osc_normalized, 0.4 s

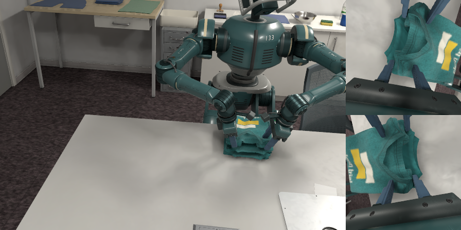R 473 -71 793, -26 28 -92, 97 6 -25, 48. L 472 57 793, -22 -30 -93, -97 -5 25, 47. Base. Camera 1613 -212 1559, -86 -7 -51, -11 99 3

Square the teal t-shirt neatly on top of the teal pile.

[-0.022, -0.002, 0.004, 0.000, 0.000, 0.000, 0.41, -0.018, -0.002, 0.004, 0.000, 0.000, 0.000, 0.40, 0.000, 0.000, 0.000]
